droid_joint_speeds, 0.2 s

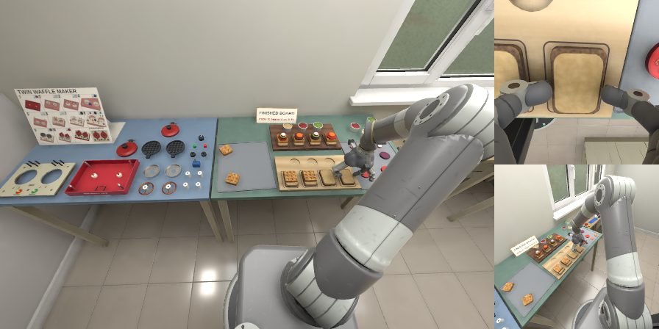R joints 44 39 16 100 -30 48 55, 537 -307 41, 1 -4 -100, 7 -100 4, 52, tips 0 -39 162, 30 106 170, 0 37 163, -30 105 171. Torso joints 767. Base. Camera 15 159 779, 61 2 -79, 4 -100 0

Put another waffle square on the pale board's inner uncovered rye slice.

[0.00, -0.01, 0.00, 0.01, 0.00, 0.00, 0.00, 0.63, 0.000, -0.005, 0.002, 0.000, 0.050, -0.039, 0.000, 0.004, 0.006, 0.000, 0.050, -0.036, 0.000, 0.000, 0.000, 0.00]
